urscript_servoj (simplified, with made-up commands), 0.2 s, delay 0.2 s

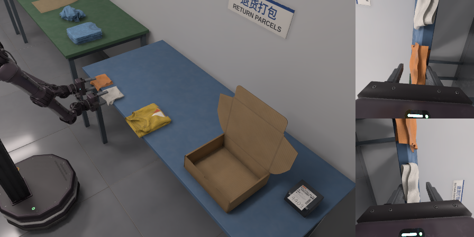R joints 28 0 -114 20 63 -26 -6, 580 -78 808, 99 8 -7, 7 0 100, 60. L joints 7 -3 -32 44 33 28 -68, 580 88 810, 100 -6 -7, -7 0 -100, 60. Torso joints 849. Base. Camera 29 -1472 2042, 45 55 -70, 79 -61 4
right: servoj([0.4925, -0.0036, -1.9881, 0.3498, 1.1059, -0.4488, -0.1031])
right: rq_move(116)
left: servoj([0.1281, -0.0469, -0.5653, 0.7715, 0.5793, 0.4965, -1.1922])
left: rq_move(115)
set_torso([0.849])
set_base([0.000, 0.000, 0.0000])

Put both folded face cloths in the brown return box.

right: servoj([0.4943, 0.0066, -1.9867, 0.3740, 1.1171, -0.4522, -0.1193])
right: rq_move(115)
left: servoj([0.1171, -0.0423, -0.5694, 0.7866, 0.5835, 0.4949, -1.1934])
